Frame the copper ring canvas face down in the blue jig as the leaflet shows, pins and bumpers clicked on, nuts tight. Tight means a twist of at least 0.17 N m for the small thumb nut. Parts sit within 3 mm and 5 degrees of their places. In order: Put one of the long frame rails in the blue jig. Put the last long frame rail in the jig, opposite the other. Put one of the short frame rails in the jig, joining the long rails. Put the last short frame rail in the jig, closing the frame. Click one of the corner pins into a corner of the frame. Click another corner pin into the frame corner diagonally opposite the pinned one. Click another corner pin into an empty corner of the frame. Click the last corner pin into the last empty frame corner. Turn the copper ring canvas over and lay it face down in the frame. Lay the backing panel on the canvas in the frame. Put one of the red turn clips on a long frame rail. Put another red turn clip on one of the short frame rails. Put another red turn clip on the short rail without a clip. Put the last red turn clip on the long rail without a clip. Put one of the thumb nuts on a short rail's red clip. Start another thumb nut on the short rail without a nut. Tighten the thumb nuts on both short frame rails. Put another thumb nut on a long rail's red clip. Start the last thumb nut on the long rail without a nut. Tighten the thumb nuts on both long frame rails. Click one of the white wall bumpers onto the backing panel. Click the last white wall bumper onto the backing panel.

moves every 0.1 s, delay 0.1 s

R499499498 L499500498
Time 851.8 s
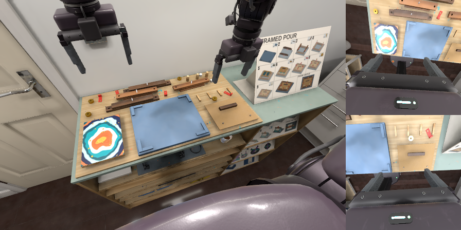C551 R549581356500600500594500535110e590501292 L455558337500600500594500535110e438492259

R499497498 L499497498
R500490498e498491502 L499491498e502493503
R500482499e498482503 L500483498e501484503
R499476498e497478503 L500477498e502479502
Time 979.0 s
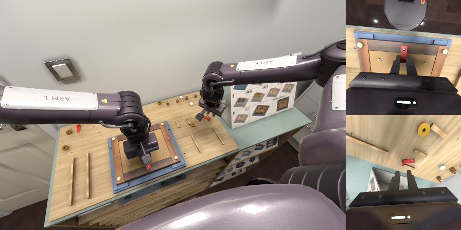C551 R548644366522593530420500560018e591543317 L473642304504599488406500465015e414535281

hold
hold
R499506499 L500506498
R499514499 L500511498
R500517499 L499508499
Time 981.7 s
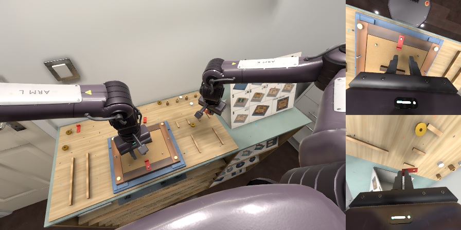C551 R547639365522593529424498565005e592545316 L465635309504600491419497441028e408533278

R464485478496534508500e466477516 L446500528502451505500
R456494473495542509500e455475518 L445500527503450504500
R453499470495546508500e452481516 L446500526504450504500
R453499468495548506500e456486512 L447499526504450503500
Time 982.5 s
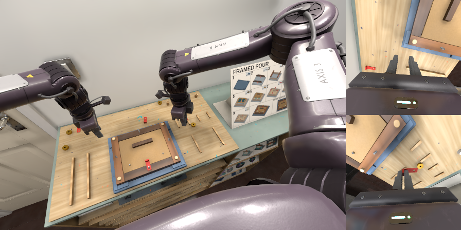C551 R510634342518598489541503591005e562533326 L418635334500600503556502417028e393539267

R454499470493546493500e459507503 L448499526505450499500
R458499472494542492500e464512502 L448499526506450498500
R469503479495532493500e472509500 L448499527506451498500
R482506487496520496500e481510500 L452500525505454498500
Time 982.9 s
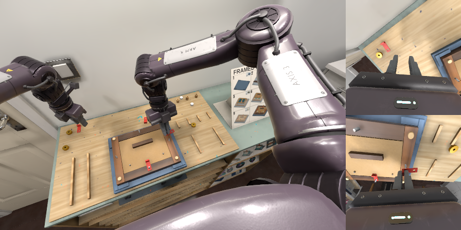C551 R493634331515595471585502552005e546535327 L397635344498600508596504471028e392544267

R493504494498509498500e489506500 L464506520505463498500
Re495503500 L476513514504474498500
L488519506502487499500
L497520501501496500500
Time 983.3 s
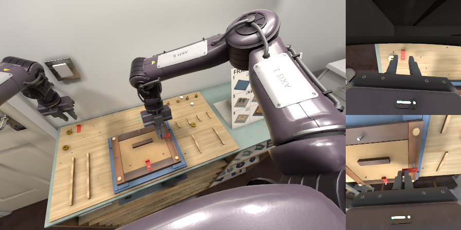C551 R487635327514593465593500536005e541537327 L379639354496599513595500530028e398551273

L502512499
L502503498501500501500
hold
L502499497
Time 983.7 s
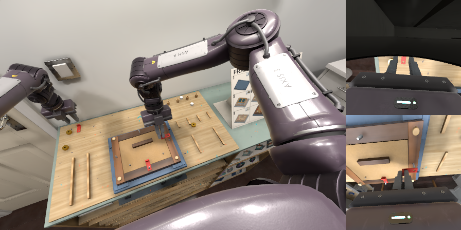C551 R488635327514593465593500536005e542537327 L379644354496599513595500531028e400556275

R501500499
hold
L503499497
R502500499 L504499496
hold
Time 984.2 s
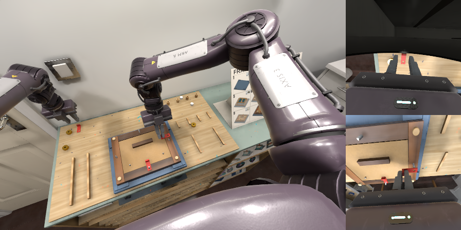C551 R487636327514593465593500536005e541537327 L379644354495599513595500531028e400555274

hold
hold
R504505496501500501500
R506510493
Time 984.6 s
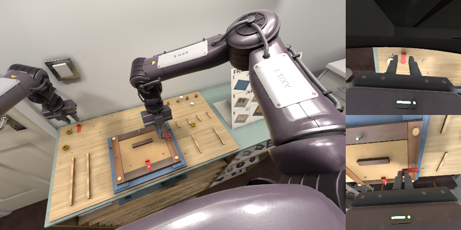C551 R488636327514593465593500536005e542537327 L379644354495599514595500531028e399555274

R505509495
R502505498
R500503500
R500501501
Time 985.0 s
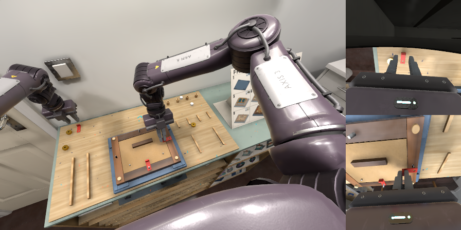C551 R489639326513593466593500536005e543539328 L379644354495599514595500531028e399555274

R501502500
R501503499
hold
hold
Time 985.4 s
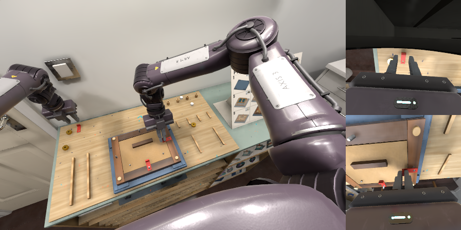C551 R489641326513593466593500536005e543540328 L379644354495599513595500531028e400555274

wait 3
R502499498
hold
R501499499
hold
hold
R501506499 L502507497
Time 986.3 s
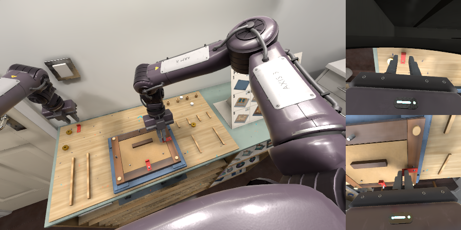C551 R489641326513593466593500536005e543540328 L379644354495599513595500531028e399555274

R501511499 L502515497
R501508499 L502518498
L502517499
L503515497
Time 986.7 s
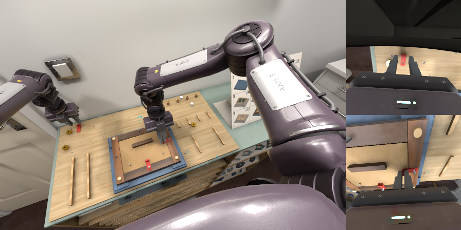C551 R489644326513593466593500536005e542542328 L379650354495599513595500531028e401559275

L502511497
L502506497
L502501497
hold
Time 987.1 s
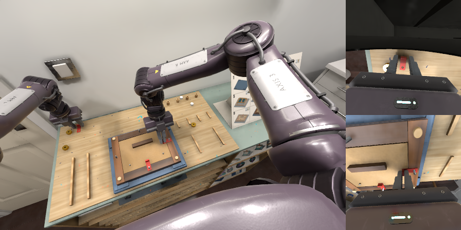C551 R489644326513593466593500536005e542542328 L379655354496599513595500531028e404562276

R501500499500500500512 L501499497500500500472
hold
L502498496
hold
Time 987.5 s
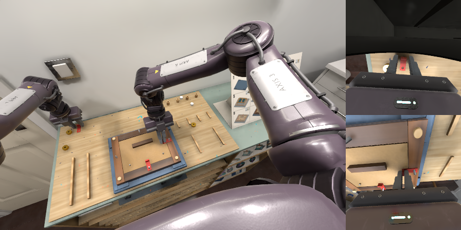C551 R489644326513593466593500536006e542542328 L379656355496599513595500531028e404563277

hold
hold
L502499497
hold
hold
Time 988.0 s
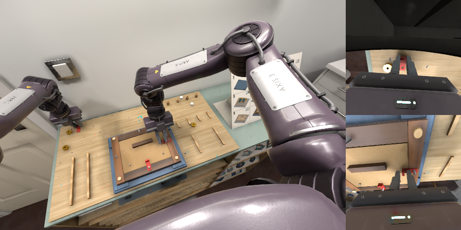C551 R489644326513593466593500536017e542542328 L379655354496599513595500531015e404562276

hold
hold
hold
L502498496
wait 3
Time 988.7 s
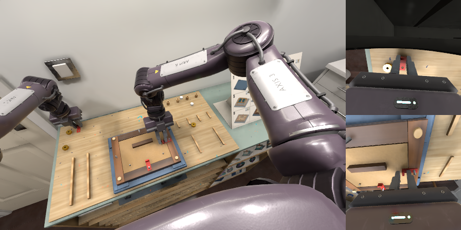C551 R489644326513593466593500536017e542542328 L379655354496599513595500531015e403562276

R501486499500499501500 L502486496
R500474500500496502511 L502472496
R496473506500483506500e494478495 L503464495500501500500
R492480512500469512500 L508464492499504500500
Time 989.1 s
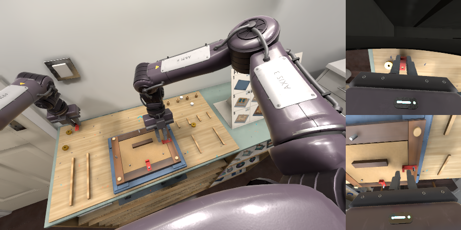C551 R489638326512593466592502538017e544539327 L379650354495599514595500531015e400559274

R488489517500459515500 L519469486499511500500
R486497519501454516500 L531477480498518500500e482479484
R485499520501452516500 L542487474498525500500
R486499521502451515500e482498496 L550495469497531500500
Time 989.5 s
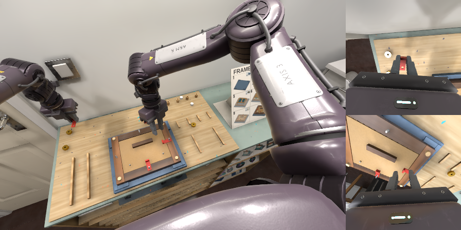C551 R483633334510596473554517582028e539531325 L387637349497599513599501515015e392549268

R486500520502450513500e485505498 L554499467498533500500
R486500520502450512500e485507498 L554499467498533499500
R486500520503450511500e486506498 L553500467498533499500
R486500520504450510500e487506498 L554500467499533499500
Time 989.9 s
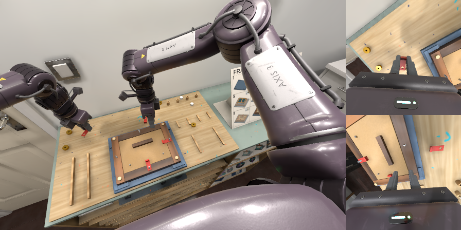C551 R477633342508598481489520597028e533531324 L406635337502599511596501474015e386545260

R486500520504450509500e486505497 L554500468500533498500
R487500520504449508500e486509498 L553500467500533498500
R486500520505449507500e486510498 L553500468501532498500
R487503519505451506500e486512498 L550500470501530498500
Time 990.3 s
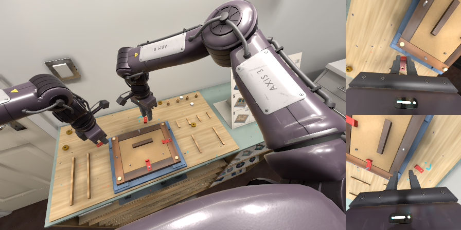C551 R470634353504600491416508554028e528533323 L432636322509599507567500426015e385543259

R489510517505458504500e486517499 L538503477501524499500
R491516513504467502500e487519499 L524506485501515499500
R495521507503480501500e490522500 L512505492500507499500
R499522502501492501500
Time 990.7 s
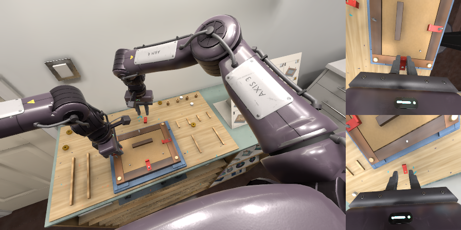C551 R464638361501600499400501494028e522539322 L448637312512599505537500407015e387544262

R501513499
hold
hold
hold
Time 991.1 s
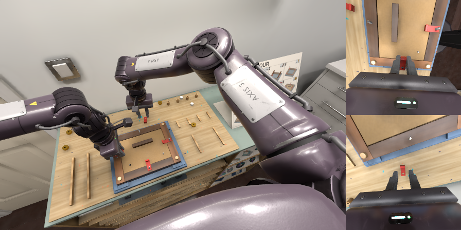C551 R463644361500600500401500487028e522543323 L449637311513599505535500406015e388544262

R501500499
hold
L501500501
L500500502
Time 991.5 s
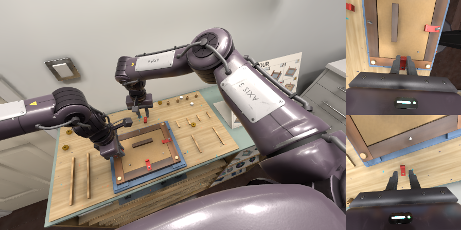C551 R463644361500600500401500487028e522543323 L449637311513599505535500406015e388544262

L500500501
hold
hold
L498504498
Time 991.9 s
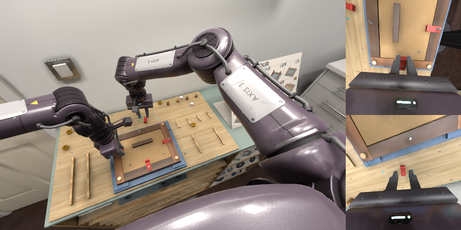C551 R463644361500600500401500487028e522543323 L449638312513599505535500406015e388544262

L496509498
L498508499
L500505500501500501500
L502502500
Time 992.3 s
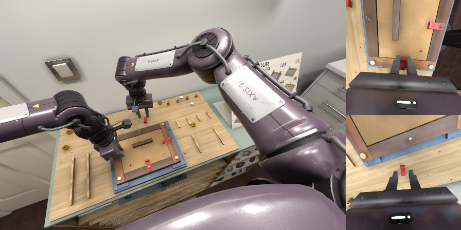C551 R463644361500600500401500487028e522543323 L448641312513599505535500406015e387545262

L504501499
L503503499
L500504499
hold
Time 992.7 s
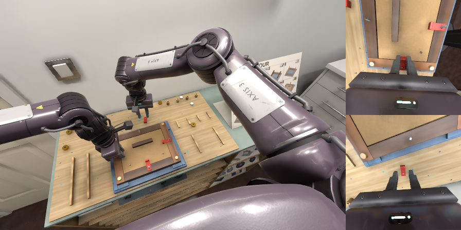C551 R463644361500600500401500487028e522543323 L448642312512599505535501406015e388546263

hold
L501499499
hold
R502500499 L501500499
R502508499 L501505499
R502516499 L501510499
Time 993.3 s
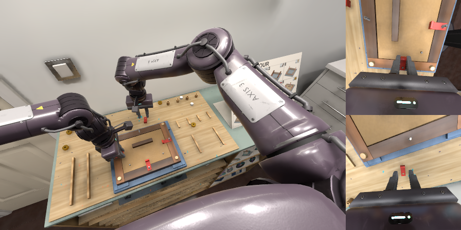C551 R463644361500600500401500487028e522543323 L448643312512599505535501406015e388546263

R502519498 L500508500
R502517499e496521500
R502515499
R503513499
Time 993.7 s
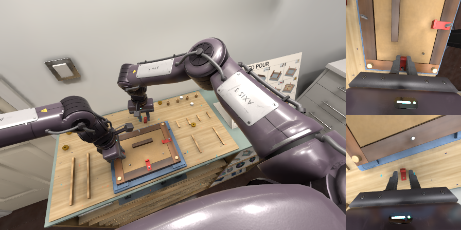C551 R463652361500600500401500487028e521550323 L448646312512599505535501406015e388548263

R501507498
R501502498
hold
R501499499500500500472 L501500499500500500513
